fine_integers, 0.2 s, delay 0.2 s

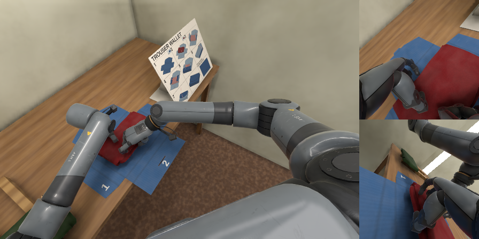R 487 51 50, 9 37 -92, -19 92 35, 29, tips 17 15 108, 27 78 109, 6 44 75, -13 40 66. L 565 115 53, -27 -27 -92, -88 -31 35, 29, tips 17 -15 108, 27 -77 109, 6 -43 75, -13 -41 67. Base. Camera 119 -25 689, 55 -20 -81, -34 -94 0
48675,5146,4973,-2561,29559,5587,2936,1707,1500,10776,2680,7766,10895,560,4405,7505,-1311,4027,6642,56546,11494,5280,22698,-15532,-1015,2853,1737,-1531,10783,2676,-7719,10887,560,-4350,7510,-1315,-4071,6655,0,0,0

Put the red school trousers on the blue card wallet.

49046,5307,4695,-2727,29465,5602,2694,1070,1725,10668,2657,7734,10868,560,4428,7472,-1311,4024,6590,56201,11060,4594,22586,-15599,-1033,1395,1726,-1475,10759,2583,-6813,10634,560,-4353,7484,-1306,-4071,6665,2,0,1
